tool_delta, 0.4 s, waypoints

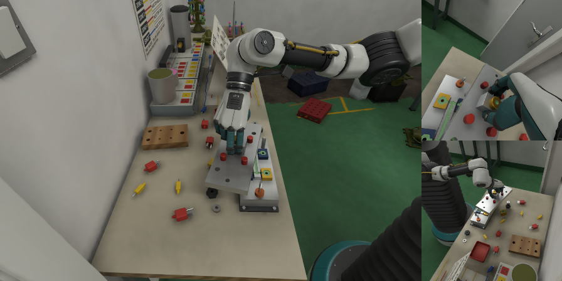R 53 398 425, -1 100 0, -30 0 -96, 24, tips 15 27 124, 24 66 125, 6 66 125, -10 42 56, -22 42 51. Base. Camera 550, -3 67 74, 100 4 0

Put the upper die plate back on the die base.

R550455506499501470485t505538483i497480493m499481491r500500500l500500500 B500500500
